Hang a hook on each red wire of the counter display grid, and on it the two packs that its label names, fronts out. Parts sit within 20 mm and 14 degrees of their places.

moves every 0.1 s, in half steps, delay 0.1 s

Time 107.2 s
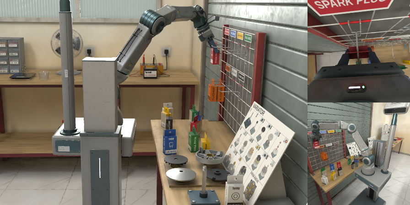C514 R587566790551586503507499400053e501527722

R515502501
R504500499
hold
hold
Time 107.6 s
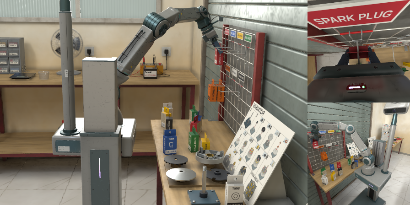C514 R590567790552586503507499400053e502528723

hold
R500500500500500500533
hold
hold
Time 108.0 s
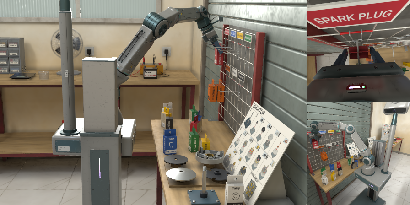C514 R590567790552586503507499400086e502528723

hold
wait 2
R485498499
R469496498
R447492494
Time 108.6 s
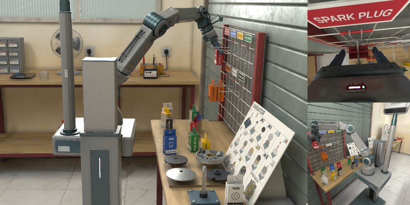C514 R588567790552586503507499400086e500526722

R435494492
R441506486500504500500
R457522477500508500500e464476475
R471546456501514503500
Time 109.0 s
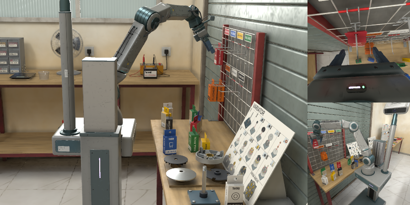C514 R576567787552585502505499400086e490519717

R475564438501518503500
R473576427500522500500
R470582424500524500500
R470584422501524503500
